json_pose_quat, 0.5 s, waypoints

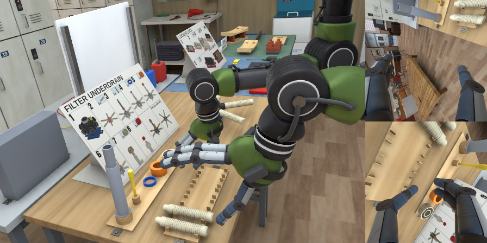R 446 -80 83, 45 22 -87, 74 45 50, 32, tips 0 -25 145, 12 24 147, -12 24 146. L 356 224 246, 83 1 -56, -56 0 -83, 126, tips 0 75 145, 12 -74 147, -12 -74 147. Base. Camera 257 630 590, 24 -86 -45, -97 -22 -10
{"right": {"position": [0.446, -0.080, 0.083], "rotation": [0.146, 0.478, 0.839, 0.213], "gripper": 0.032, "thumb": [0.000, -0.025, 0.145], "index": [0.012, 0.024, 0.147], "middle": [-0.012, 0.024, 0.146]}, "left": {"position": [0.356, 0.224, 0.246], "rotation": [0.334, -0.626, 0.623, -0.330], "gripper": 0.126, "thumb": [0.000, 0.075, 0.145], "index": [0.012, -0.074, 0.147], "middle": [-0.012, -0.074, 0.147]}, "base": [0.000, 0.000, 0.000]}

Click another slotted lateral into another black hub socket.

{"right": {"position": [0.432, 0.030, 0.073], "rotation": [-0.029, 0.148, 0.980, 0.128], "gripper": 0.031, "index": [0.012, 0.024, 0.146], "middle": [-0.012, 0.023, 0.146]}}
